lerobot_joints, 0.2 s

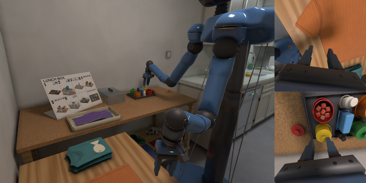R joints 51 26 94 0 -109 -1, 414 -623 101, 12 -14 -98, 76 65 0, 39. L joints 46 15 102 5 -111 -128, 404 529 49, 12 1 -99, 99 10 12, 47. Torso joints 690. Base. Camera 516 1020 516, -1 -96 -29, -100 0 2
{"right_j1.pos": 50.8, "right_j2.pos": 25.7, "right_j3.pos": 94.3, "right_j4.pos": 0.4, "right_j5.pos": -109.0, "right_j6.pos": -0.9, "right_grip.pos": 42, "left_j1.pos": 46.3, "left_j2.pos": 14.8, "left_j3.pos": 101.7, "left_j4.pos": 4.9, "left_j5.pos": -110.9, "left_j6.pos": -128.5, "left_grip.pos": 50, "t1.pos": 690.1, "forward.pos": 0.0, "left.pos": 0.0, "turn_left.pos": 0.0}

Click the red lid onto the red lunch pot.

{"right_j1.pos": 53.7, "right_j2.pos": 25.7, "right_j3.pos": 94.5, "right_j4.pos": 0.2, "right_j5.pos": -110.0, "right_j6.pos": -0.9, "right_grip.pos": 42, "left_j1.pos": 46.3, "left_j2.pos": 14.8, "left_j3.pos": 101.7, "left_j4.pos": 4.9, "left_j5.pos": -110.9, "left_j6.pos": -128.4, "left_grip.pos": 50, "t1.pos": 690.1, "forward.pos": 0.0, "left.pos": 0.0, "turn_left.pos": 0.0}
